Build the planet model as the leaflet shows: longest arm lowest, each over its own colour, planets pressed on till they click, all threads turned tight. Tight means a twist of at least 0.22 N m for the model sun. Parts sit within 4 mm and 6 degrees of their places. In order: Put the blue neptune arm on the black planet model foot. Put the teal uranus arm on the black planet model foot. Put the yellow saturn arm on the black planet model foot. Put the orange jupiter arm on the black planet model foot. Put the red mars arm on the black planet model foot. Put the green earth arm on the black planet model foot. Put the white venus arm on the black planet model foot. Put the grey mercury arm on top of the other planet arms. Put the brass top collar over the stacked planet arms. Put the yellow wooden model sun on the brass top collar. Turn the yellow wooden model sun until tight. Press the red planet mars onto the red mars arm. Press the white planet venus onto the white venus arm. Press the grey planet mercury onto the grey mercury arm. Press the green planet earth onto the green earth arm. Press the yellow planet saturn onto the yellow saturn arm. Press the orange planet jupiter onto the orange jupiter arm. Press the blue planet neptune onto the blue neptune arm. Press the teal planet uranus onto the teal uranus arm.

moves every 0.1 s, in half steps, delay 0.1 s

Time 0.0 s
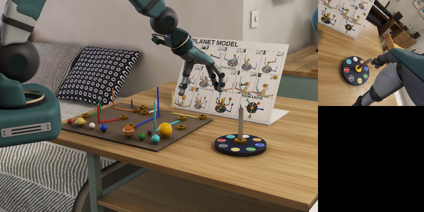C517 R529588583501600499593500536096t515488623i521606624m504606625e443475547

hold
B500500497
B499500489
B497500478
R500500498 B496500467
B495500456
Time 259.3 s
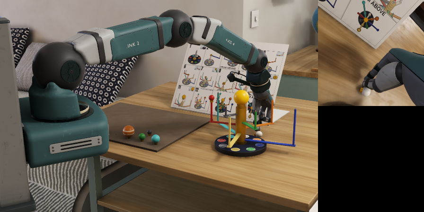C517 R581632622480595477570531565000t515539625i517549625m506543572e510541561

Rt500505499i500501500m500500501
Rt500504499i500502500
Rt500503499m500500502
hold
Rm500500501
Rm500500501
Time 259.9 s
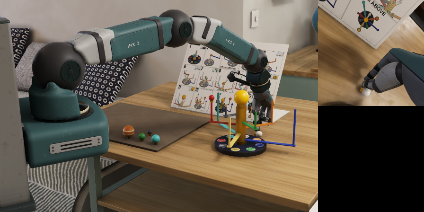C517 R581632622480595477570531565000t515538625i517549625m506543573e510541561

Rt500504499
hold
hold
hold
Rt500503499
Ri500502500
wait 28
Ri500503501
hold
Ri500502500
R500498500t500504498i500498499m500500499
R500492496t500500499i500502500
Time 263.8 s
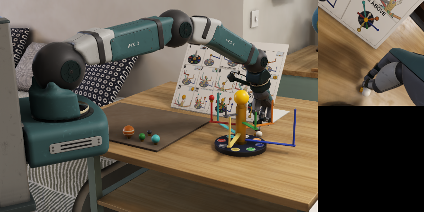C517 R581632622480595477570531565000t515539625i517551626m506543574e510541561

R501484492t500491500i498515502m500501500
R501482488500498498500t500485500i498518501m500500501
R501484488500494496500i498522501
R498492484499484492500
R496498482497476488500i499506499
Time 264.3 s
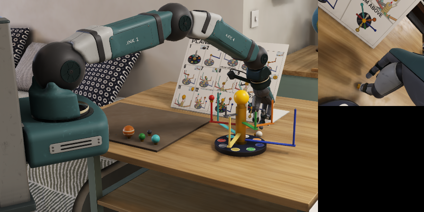C517 R581629620482595476569530566013t514527624i516564627m506543574e509536560

R496506483497478488500
R497512490499484492500t501500500
R500516496498492496500
R500518498
R500518498t500501500
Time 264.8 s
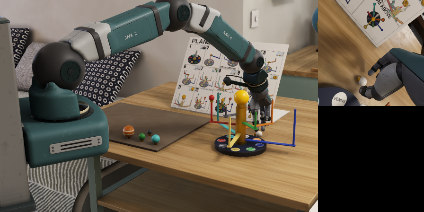C517 R581631617494596473560526576019t515523624i515570626m506543574e508530559

R500516500
R500510500
hold
Ri500501500
hold
Rt500504500i500495500
Ri500496500
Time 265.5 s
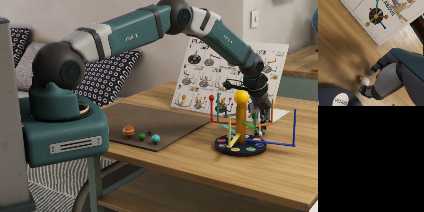C517 R581633616494596473560525576017t515524624i515569626m506543574e509532559

R498504500t500504500i500496500
R498504500t500504500i501495500
Rt500504500
Rt500499500i501496500
Ri500496500
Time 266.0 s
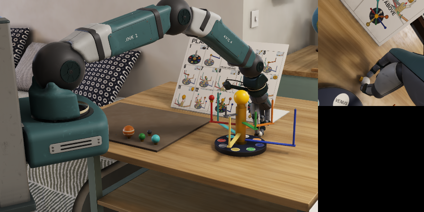C517 R580634617494596473560525576009t515529624i516563626m506543574e509532559

R500496500i500497500
R502488502t500505499i500497499
R502482504500498500500t501510498i501493497m500500497
R502484504t501511498i501492497
R502490502t500501501i500499501m500500501
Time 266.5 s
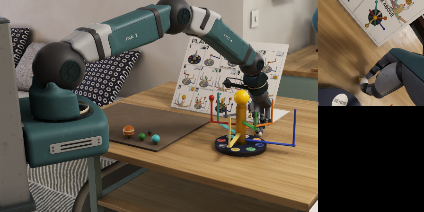C517 R581632617494596473559526576004t515532624i516558625m506543573e509532559

Rt499500501i499502502
R500498500t499499502i499501502
Rt500503500i501496500
Rt500504500i501495500
Rt500497500i500501500
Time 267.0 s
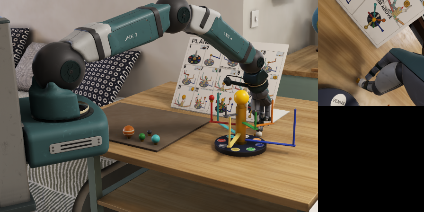C517 R581631617494596472559526577000t515536624i516555626m506543574e508531559

Rt500488500i499515500
hold
Ri499513500
hold
hold
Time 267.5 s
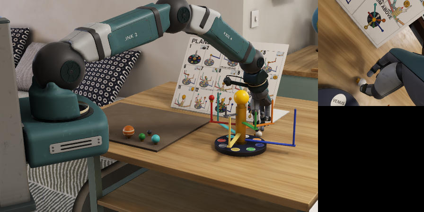C517 R581631617494596472559526577014t515526624i516567626m506543574e508531559

hold
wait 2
R498504496
R497510494
R497516494500502502500
R498518496
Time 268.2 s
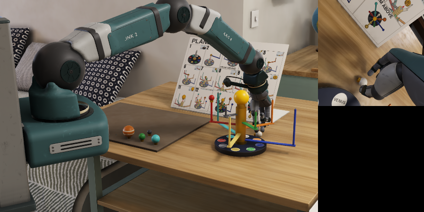C517 R580632617494596472559526576017t515525624i515569626m506543574e509531559

R500512498500500500500
hold
hold
Rt500505500i500495500
hold
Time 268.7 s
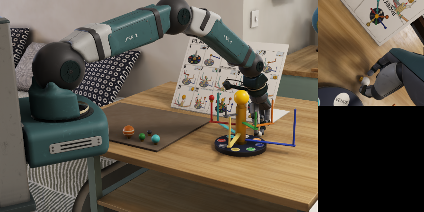C517 R580633616494596473559526576016t515525624i516568625m506543574e509532559

Rt500505500i500495500
Rt500504500i500495500
Rt500499500i500495500
Ri500497500
Rt500503499i500497499m500500499
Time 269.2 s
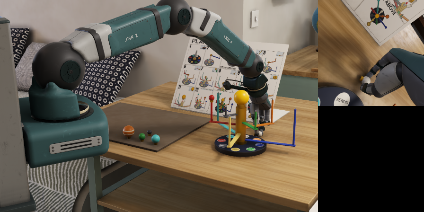C517 R580634616493596472559526576009t515528624i515561626m506543574e509532559

Rt501510498i501495498m500500497
Rt501511497i501493497
R500500500t501511498i501492498m500500497
Rm500500497
Rm500500497
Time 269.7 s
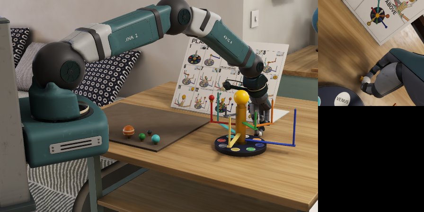C517 R580634616493596472559526576007t515531624i516560625m507544571e509532559

Rm500500497
Rt500509497m500500497
hold
R502496502t501509497m500500497
R502484504
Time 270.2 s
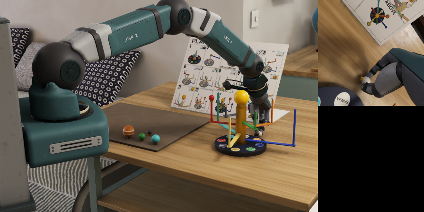C517 R580634616493596472559526576007t515531624i516560626m507544567e509532559

R503474506m500500497
R503470506
R504474504
Rm500501498
R500496500
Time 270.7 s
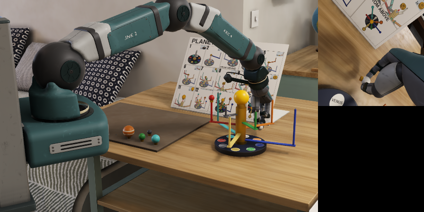C517 R581628618493596472559526576006t515531624i515560626m507544564e508530559

hold
hold
R500474500
R500446500
R500424500
R498416500
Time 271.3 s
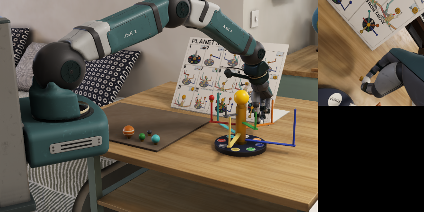C517 R581622618494596473559526576007t515531624i515560626m507545562e507526558

R498416498500498500500
R499424490500496498500
R494434475501494492500
R492442461503490486500
R491454453504488482500
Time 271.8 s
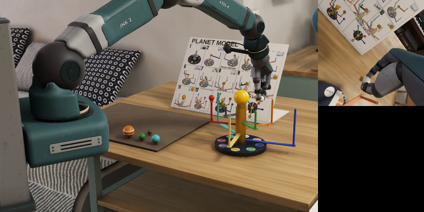C517 R581602615497596473558524578007t515531624i515560626m507545562e503513554

R491464451504488480500
R489474451504488480500
R489480449502488480500
R489486445500488478500
R488492443500488476500
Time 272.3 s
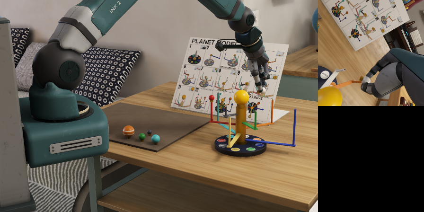C517 R578592601520595477552510585007t515531624i515560626m507545562e493493542

R485500430499488470500
R484504418498486464500
R481508406496486459500
R479512402492488455500
R480520400491490453500
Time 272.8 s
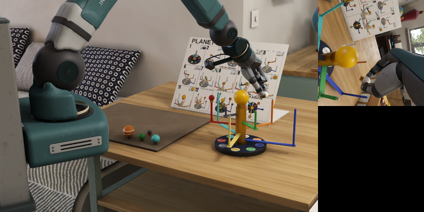C517 R575592584548586480543497590007t515531624i515560626m507545562e487485534

R484526400489492453500
R485532402485496452500
R485538404485498452500
R487542408482502454500
R488548414482504458500
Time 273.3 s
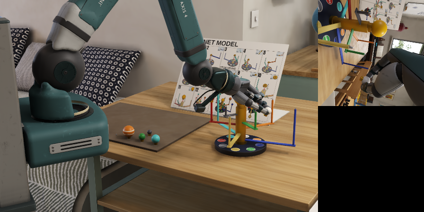C517 R571598559580555477534491594007t515531624i515560626m507545562e491486529

R493560431485506466500
R495572447488506475500
R498580464492504483500
R498580478493502489500
R499574488497502494500
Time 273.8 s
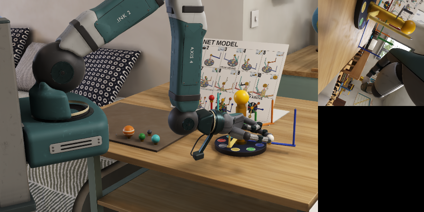C517 R569613542591528469535493594007t515531624i515560626m507545562e512508531

R501566492
R500556496
R500544498
R498526500498500500500
hold
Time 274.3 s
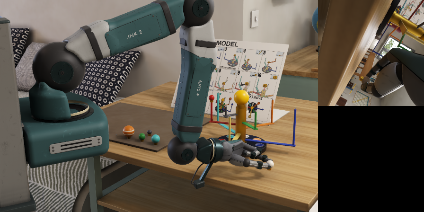C517 R569629540591525467535493593007t515531624i515560626m507545562e520526533

R500500500500500500500
hold
R500502500
R500508500502500498500
R500514500502500496500
R500518500503500494500
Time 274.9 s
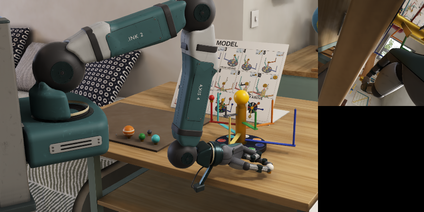C517 R569631540591524467535493593007t515531624i515560626m507545562e522529533

R500516500501500494500
R498510500
hold
hold
hold
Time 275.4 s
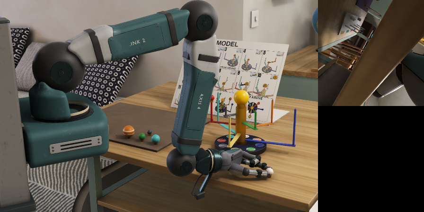C517 R568634540592522468535491593007t515531624i515560626m507545562e523533533

Rt501504499i501495498
Rt501500500i500499500
Rt500498500i500502500
Rt500496500i500504500
Rt500489500i500512499m500500502
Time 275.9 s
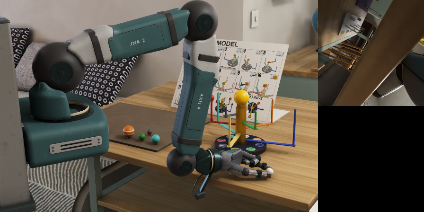C517 R568634540592522468535491593009t515530624i515562626m507545562e523533533

Rt500489500i500512499m500499507
Rt500494500i500508500m500499506
Rm499500506
R500490500m499500506
R502476500
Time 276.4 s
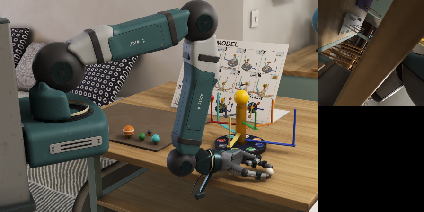C517 R568634540592522468535491593024t515520624i515573625m506544569e522532533

R500466500m500500502
R500462500m500500502
R500472500
R500486500
hold
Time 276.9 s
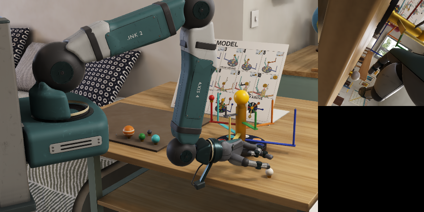C517 R568626541592522468535491593023t515520624i515574626m506544574e520525533

hold
hold
hold
R502496498515504515500
R504490498531510535500
R506486499544516548500
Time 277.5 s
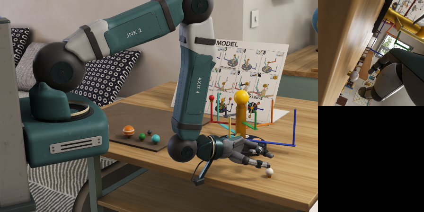C517 R569626540588536468539486591023t515520624i515574626m506544574e518519531

R508486499551524557500
R510486497552530559500
R510486497550536559500
R513490495549540557500
R513492495547546557500
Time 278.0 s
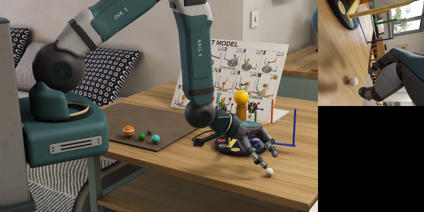C517 R570625540553582476568476569023t515521624i515574626m506544574e509502526

R513494495545550555500
R513494495539552552500
R511496495530546543500
R507498495521536532500
R502498496512520517500
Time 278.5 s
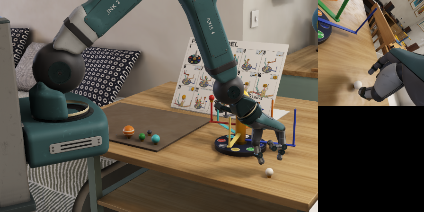C517 R571624539503600498597498524023t515521624i515574626m506544574e503494521

hold
hold
R500502500500500500500
hold
R500504500
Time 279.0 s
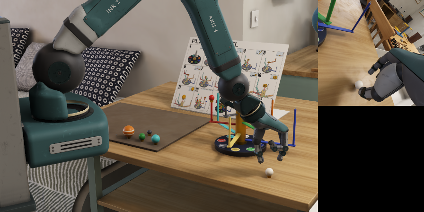C517 R571624539500600500598500521023t515521624i515574626m506544574e503494521

R500516500
R500530498
R500536498
R500534500
R500522500
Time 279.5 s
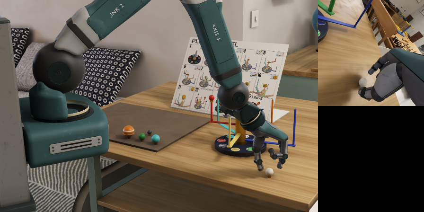C517 R571630539500600500598500521023t515521624i515574626m506544574e506497521

hold
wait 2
Rt500504500i500495500
hold
Rt500504500i500495500
Rt500503501i500494500
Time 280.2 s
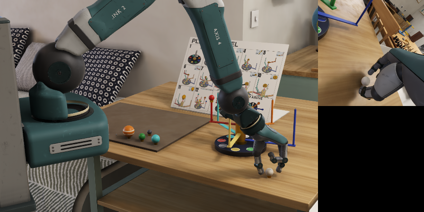C517 R571632539500600500598500521018t515524624i516570626m506544574e508499522

Rt500503500i500494500
Rt500504500i500494500
Rt500505500i500494500
Ri500494500
Rt499504500i500494500
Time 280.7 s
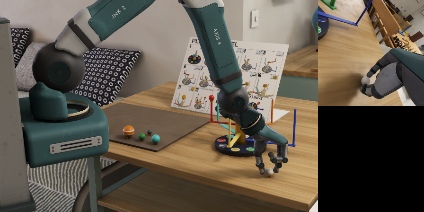C517 R571632539500600500598500521011t516528624i516563626m506544574e508499522

Rt500501499i500497499
Rt500505499i501494498m500500499
Rt501509497i502491496m500500497
R500494500t501510497
R500480500t501511497i501491497m500500497
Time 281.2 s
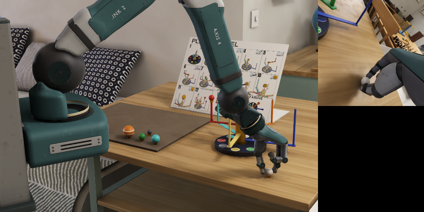C517 R571632539500600500598500521007t515529624i516559625m506544573e508499522

R499470506500498500500m500500497
R498464516500496500500m500500497
R499456532500494500500m500500497
R499440550500490500500
R498426562500486500500m500500497
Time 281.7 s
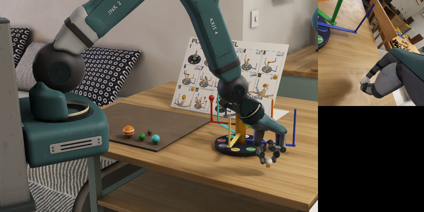C517 R571623544500600500597500524007t515530624i516559625m506544569e501492523

R497416570500486500500
R497414572500486502500
R497416574500486502500m500500497
R495422576500486500500
R494428580500484500500
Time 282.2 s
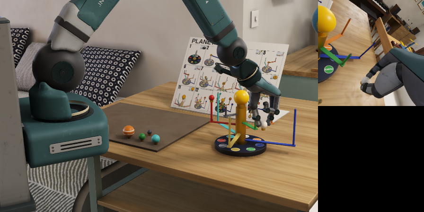C517 R571603560500600500593500536007t515530624i516559625m506544566e490484526

R496438586500484500500m500501498
R495450592500484500500
R495462596502484500500
R495472596502484500500
R495482594500486500500
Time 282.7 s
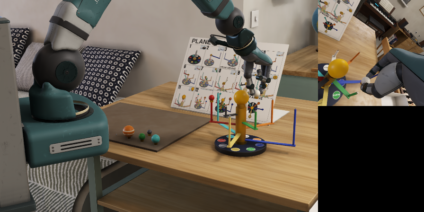C517 R569587585500600500587500550007t515530624i516559625m506545563e485483532

R495492592500486500500
R495504588500486500500
R494520578500488500500
R494532558502492500500
R497540532
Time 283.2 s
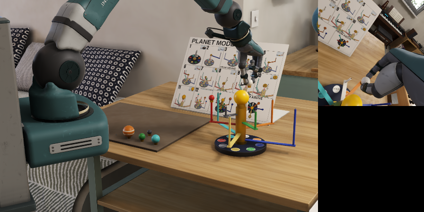C517 R569588606500600499580501560007t515530624i516559625m506545563e489490542

R497534512
R498518502
hold
R500500500
hold
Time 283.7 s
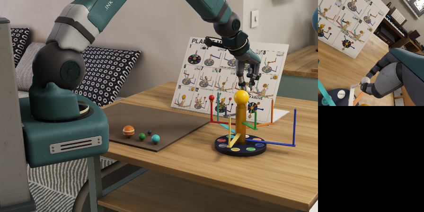C517 R568594609500600500579500561007t515530624i516559625m506545563e490492544

R500504500
R502510500
R502514500
R502514500
R500510500
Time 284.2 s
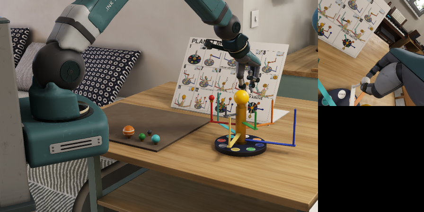C517 R569597609500600500579500561007t515530624i516559625m506545563e491493545

hold
hold
hold
Rt502517495i503484494m500499501
R500500500t503527490i505474489
R500508500t504530488i506471486
